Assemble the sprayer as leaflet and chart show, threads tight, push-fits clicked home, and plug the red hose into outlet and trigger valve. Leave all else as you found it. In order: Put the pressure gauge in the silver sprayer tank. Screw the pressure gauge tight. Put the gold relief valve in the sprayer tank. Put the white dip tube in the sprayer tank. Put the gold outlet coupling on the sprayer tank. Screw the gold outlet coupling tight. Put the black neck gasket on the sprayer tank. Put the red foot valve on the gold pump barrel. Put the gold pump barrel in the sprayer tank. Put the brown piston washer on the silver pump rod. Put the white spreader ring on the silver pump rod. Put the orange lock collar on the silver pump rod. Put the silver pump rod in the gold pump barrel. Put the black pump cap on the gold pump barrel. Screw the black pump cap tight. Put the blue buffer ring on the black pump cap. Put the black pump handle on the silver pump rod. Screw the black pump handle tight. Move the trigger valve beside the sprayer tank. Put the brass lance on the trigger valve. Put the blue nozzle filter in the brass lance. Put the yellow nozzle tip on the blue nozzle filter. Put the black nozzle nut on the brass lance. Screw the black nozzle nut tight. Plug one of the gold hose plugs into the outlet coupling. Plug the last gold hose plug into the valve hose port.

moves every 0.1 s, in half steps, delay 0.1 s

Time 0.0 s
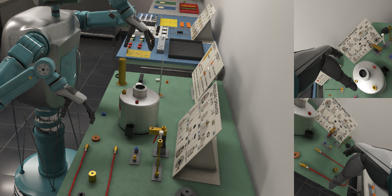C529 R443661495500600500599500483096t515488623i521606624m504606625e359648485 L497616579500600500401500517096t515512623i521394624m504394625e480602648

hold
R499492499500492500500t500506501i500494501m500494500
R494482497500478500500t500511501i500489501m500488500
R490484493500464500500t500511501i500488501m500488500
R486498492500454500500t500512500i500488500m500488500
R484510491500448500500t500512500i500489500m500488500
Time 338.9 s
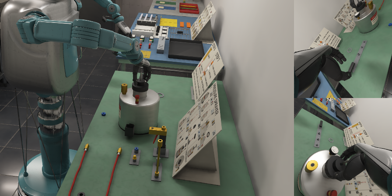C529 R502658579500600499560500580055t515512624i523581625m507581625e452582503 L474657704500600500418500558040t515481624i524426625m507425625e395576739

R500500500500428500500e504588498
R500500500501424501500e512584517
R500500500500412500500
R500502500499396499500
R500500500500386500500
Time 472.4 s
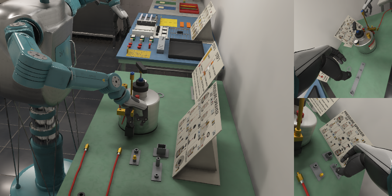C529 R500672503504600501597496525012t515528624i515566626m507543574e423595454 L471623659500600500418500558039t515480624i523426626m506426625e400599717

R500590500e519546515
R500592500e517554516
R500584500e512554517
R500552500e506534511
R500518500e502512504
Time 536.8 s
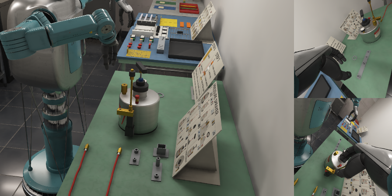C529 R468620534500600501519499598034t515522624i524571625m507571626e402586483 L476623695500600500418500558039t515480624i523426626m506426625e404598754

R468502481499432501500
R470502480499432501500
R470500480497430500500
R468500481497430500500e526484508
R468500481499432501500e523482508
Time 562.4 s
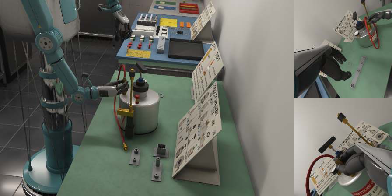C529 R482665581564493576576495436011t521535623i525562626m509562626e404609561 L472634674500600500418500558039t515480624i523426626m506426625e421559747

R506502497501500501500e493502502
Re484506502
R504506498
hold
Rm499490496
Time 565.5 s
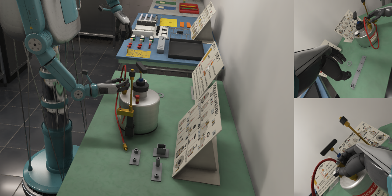C529 R482660581564493576576496436023t516528624i524566625m506566625e392611561 L473635673500600500418500558039t515480624i523426626m506426625e421558747

hold
Rt500502500i500498500m500498500
Rt500504500i500496500m500496500
Ri500496500m500496500
Rt500503500i500495500m500495500
Rt500503500i500495500m500496500
Rt500498500i500495500m500495500
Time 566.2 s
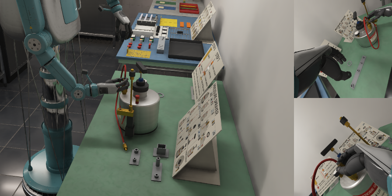C529 R482660581564493576576496436015t515532624i524560625m506561625e391611561 L473635673500600500418500558039t515480624i523426626m506426625e421558747

Rt500499500i499499500m500499500
Rt501511497i499496498m500496498
Rt502523492i498492496m500492495
Rt503529488i498488495m499487493
Rt503527489
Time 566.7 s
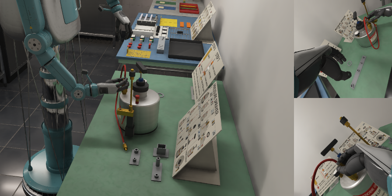C529 R482660581564493576576496436011t515533624i524558625m507560625e392611561 L473635673500600500418500558039t515480624i523426626m506426625e421558747

hold
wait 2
R499504499
R499508499
R497510500
R497514500
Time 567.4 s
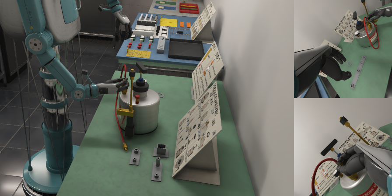C529 R482661581564493576576495435010t516534624i525558625m506560625e393611561 L473635673500600500418500558039t515480624i523426626m506426625e421558747

R496516502
R496516502t500524490i496487495
R496516502
Rt501525489
hold
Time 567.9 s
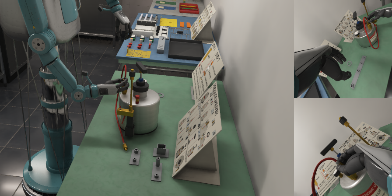C529 R482661581564491576576494435010t518535624i524559625m506560625e396610561 L473634673500600500418500558039t515480624i523426626m506426625e421558747

hold
R493518502
R490518502
R490518502
hold
hold
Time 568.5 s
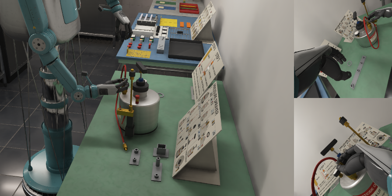C529 R481661581564491576576494435010t518536623i524560626m506561625e396610561 L473635673500600500418500558039t515480624i523426626m506426625e421558747

R493512502
R494506500
R496502502
R497498500
R497496500
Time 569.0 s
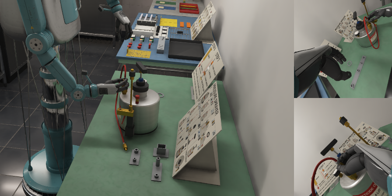C529 R481661581564493576576495435010t517536623i524560625m505561625e393611561 L473635673500600500418500558039t515480624i523426626m506426625e421558747

hold
hold
hold
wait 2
R499502501
R499504501
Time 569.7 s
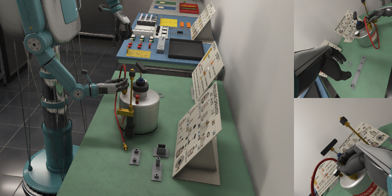C529 R481661581564493576576496435010t516536623i523560625m505561625e391611562 L473635673500600500418500558039t515480624i523426626m506426625e421558747

R497504500
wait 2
R497504500
Rt502512496i499493498m500493497
Rt499500500i500499500m500499500
Rt500499500i500501500m500501500
Rt500499500i499502500m500501500
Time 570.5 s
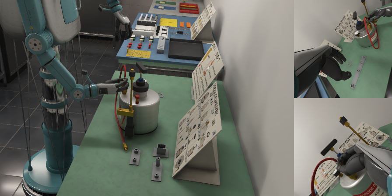C529 R481661581564493576576495435012t516534624i524561626m505562626e392611562 L473635673500600500418500558039t515480624i523426626m506426625e421558747

Rt500498499i499502499m500502499
Ri499502499m500502499
Rt499491500i500508499m500508499
Rt499491501i500508500
Ri501506500m501504500
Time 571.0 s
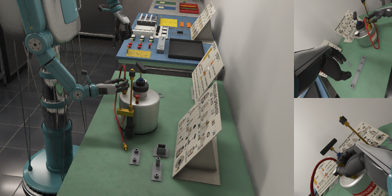C529 R481661581564493576576496436024t516529623i523568625m505568625e392611562 L473635673500600500418500558039t515480624i523426626m506426625e421558747

Ri501501500
R494500492
R482502478
R473504467
R471502464e477502492
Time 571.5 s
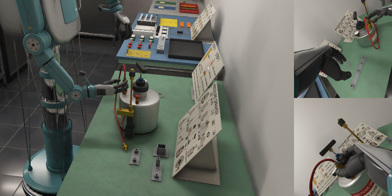C529 R478662578564493576576496436032t515524624i524571625m506570625e390611560 L473635673500600500418500558039t515480624i523426626m506426625e421558747

R471502464e479502496
R469504466e480502495
R469504466e483500489
R469504466e483500486
R476502472
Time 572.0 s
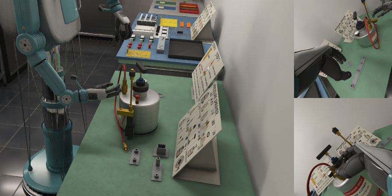C529 R470662568564493576576496436032t515524624i524571625m506570625e385611558 L473634673500600500418500558039t515480624i523426626m506426625e421558747

R488500486
hold
hold
hold
R500478500
R500452500
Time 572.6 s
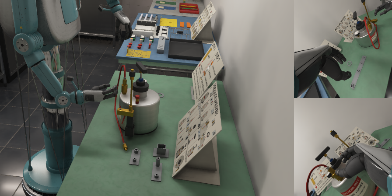C529 R468663565564493576576496436032t515524624i524571625m506570625e382611557 L473635673500600500418500558039t515480624i523426626m506426625e421558747

R500442500
R500444500
R500466500
R500488500
hold
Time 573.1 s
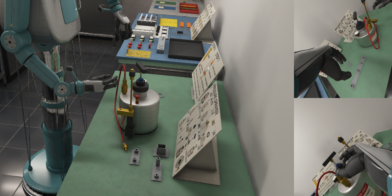C529 R468650566564494576576496436032t515524624i524571625m506570625e369609558 L473635673500600500418500558039t515480624i523426626m506426625e421558747

hold
L500502500
R500510500e501510496 L500510500e494516500
R500526500e501526496 L500524500e490536499
R500540500e503538497 L499540499e490554499
R500550500e508544500 L500550500e489560498
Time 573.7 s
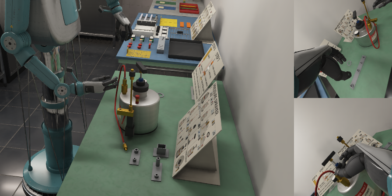C529 R468653566564493576576496435032t515524624i524571625m506570625e369612558 L473637673500600500418500558039t515480624i523426626m506426625e420562746

R500552500e510544501 L501552501e491558497
R500546500e506542500 L500546500e493552499
R500540500e500540500 L500540500e494548500
R500540500e500540500 L500540500e493550499
R500534500e494540500 L500534500e492548500
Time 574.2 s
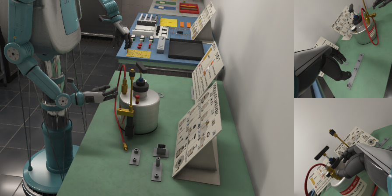C529 R468665566564493576576496436032t515524624i524571625m506570625e371623558 L473650673500600500418500558039t515480624i523426626m506426625e418577746

R500520500e489532500 L500520500e493538502
Le496518502
hold
hold
hold
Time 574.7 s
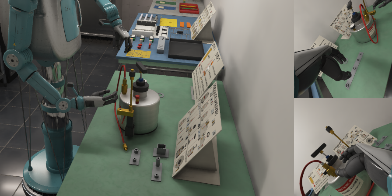C529 R468670566564493576576496436032t515524624i524571625m506570625e369629558 L473654673500600500418500558039t515480624i523426626m506426625e416584746

hold
R466514484478490506500t500499500i500501500m500501500
R430526470455480513500
R413532465447474516500
R414532466445474517500
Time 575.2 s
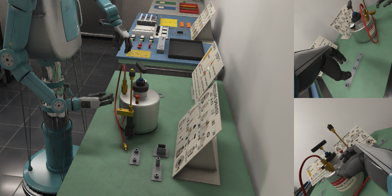C529 R461673563559509581581490442033t515523624i524571625m506571625e363627553 L473655673500600500418500558039t515480624i523426626m506426625e416585746

R418532467445476517500e441460437
R425532468447476516500
R442532468448476514500
R468530467451478514500
R503528467454478511500 L500500500
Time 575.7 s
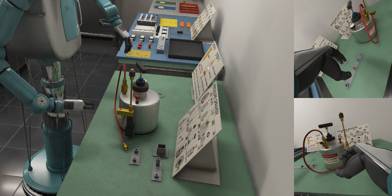C529 R440684553535556575593480471034t515523624i524572625m506571625e349617537 L473655673500600500418500558039t515480624i523426626m506426625e416584746

R533526468456480511500
R563524468461482510500e563492419
R582524468462482508500
R592524466462484508500
R592524466461484507500
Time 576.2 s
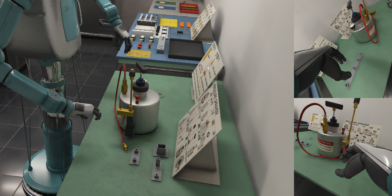C529 R450692544517584552598483496034t515523624i524572625m506571625e361614519 L473655673500600500418500558039t515480624i523426626m506426625e416585746

R591524465461484507500
R592522463462484508500
R594522465462484508500
R591528467462484508500
R581534472465486508500
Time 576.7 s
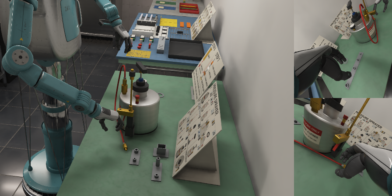C529 R474699534505598521598491516034t515523624i524572625m506571625e391612509 L473655673500600500418500558039t515480624i523426626m506426625e416585746

R569536477469488507500
R541524486483492503500
hold
R500502500497500500500
hold
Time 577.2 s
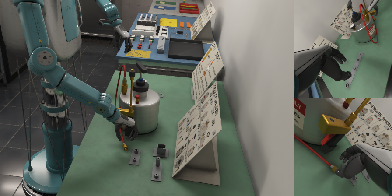C529 R488706528500600501597500526034t515523624i524572625m506571625e408615518 L473655673500600500418500558039t515480624i523426626m506426625e416585746

hold
R500522500
R497542500
R499544501
R500536500
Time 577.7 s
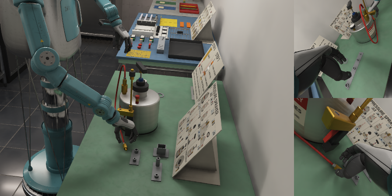C529 R488710528500600500597500526034t515523624i524572625m506571625e410617521 L473655673500600500418500558039t515480624i523426626m506426625e416585746

R501526499
R501518499
R500510500
hold
hold
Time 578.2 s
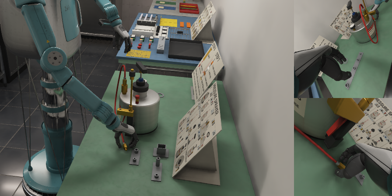C529 R488716528500600500597500525035t516522624i524572625m506571625e416618528 L473654673500600500418500558039t515480624i523426626m506426625e416584746

R496504502t500505500i499498500m500498500
Rt500509499i499497500m500497499
Rt500511498i499495499m500496499
Rt500509498
R497502500t500502500i500498500m500500501
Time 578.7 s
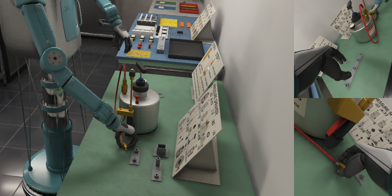C529 R488716528500600500597500525026t515528623i523570625m506568624e415618528 L473655673500600500418500558039t515480624i523426626m506426625e416585746

Rt500491502i501504501m500504501
Rm500504501
Ri501505501m500504501
Rt500501501i500499501m500498501
Rt500504500i500496500m500495500
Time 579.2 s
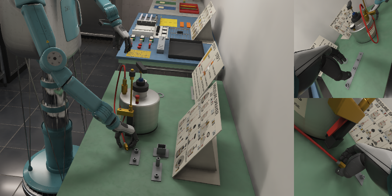C529 R488716528500600500597500526031t516525624i524571625m506571625e415618527 L473655673500600500418500558039t515480624i523426626m506426625e416584746

Ri500495500
Rt500506500i500493500m500494500
Ri500494500m500495500
Ri500494500m500495500
Rt499504500i500493500m500494500
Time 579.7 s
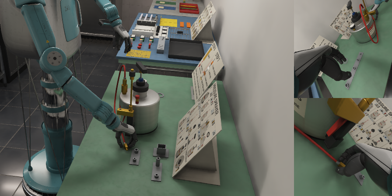C529 R489716528500600500597500526020t516529625i524565626m506564626e415618527 L473655673500600500418500558039t515480624i523426626m506426625e416584746

Rt499500500i500494500m500499500
Rt500505499i499497499m500497499
Rt501516495i498493497m500493497
Rt502526490i498489495m499489494
Rt503528489i498488495m499488494
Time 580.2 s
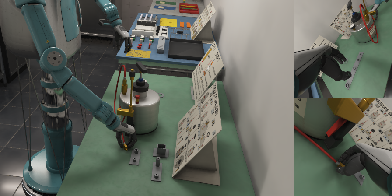C529 R488716528500600500597500526015t515530625i524560626m507561625e415618527 L473655673500600500418500558039t515480624i523426626m506426625e416585746

Rt503526489i498488495m499488494
Rm499489495
Ri498488496
hold
hold
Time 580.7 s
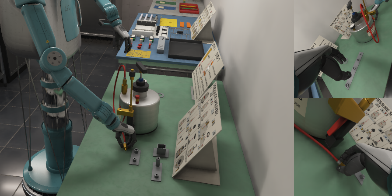C529 R488716528500600500597500526011t516533624i524559625m505559624e415618527 L473655673500600500418500558039t515480624i523426626m506426625e416585746

hold
hold
R500486500
R500470500
R500474500
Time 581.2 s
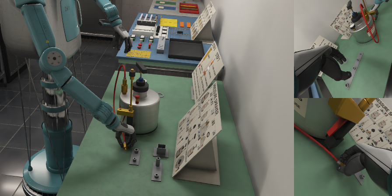C529 R488715528500600500597500526010t516534624i524559625m505559624e414618526 L473655673500600500418500558039t515480624i523426626m506426625e416585746

hold
hold
hold
R470498505500508500500
R441496510500516500500
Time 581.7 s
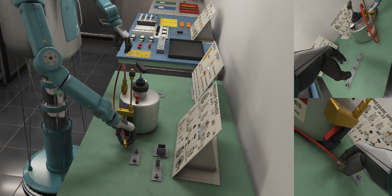C529 R488712528500600500597500526010t516534624i524559625m505559624e412617522 L473655673500600500418500558039t515480624i523426626m506426625e416584746

R427492514501518499500
R428488512501520499500
R427486511500522500500
R427486511500522500500
R424486511500522500500
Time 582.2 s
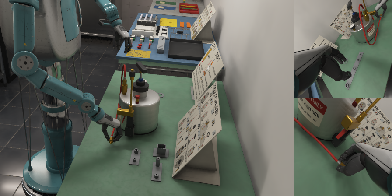C529 R470709531500600501600500509010t516534624i524559625m505559624e387621521 L473655673500600500418500558039t515480624i523426626m506426625e416584746

R427486511499522501500
R452490507499514501500
R482496502
hold
R500502500500500500500t502525490
